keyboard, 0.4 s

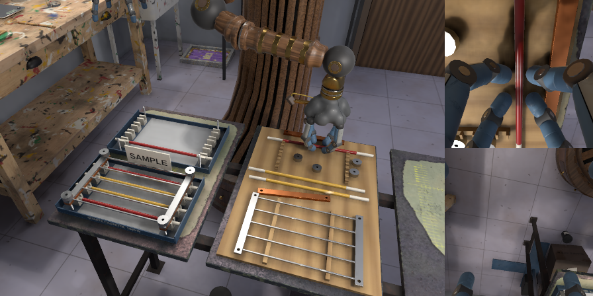R -420 493 1440, 0 100 0, 63 0 -77, 195, tips 0 -110 179, 109 0 179, 0 109 179, -109 0 179. L 303 703 838, 0 100 0, -48 0 88, 32, tips 0 26 179, 26 0 179, 0 -26 179, -26 0 179. Camera 730, 0 65 76, 100 1 0

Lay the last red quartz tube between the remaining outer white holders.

L> f3 w1 x32 thumb 0 -24 -13 index -32 0 -19 middle 0 32 -19 ring 32 0 -19
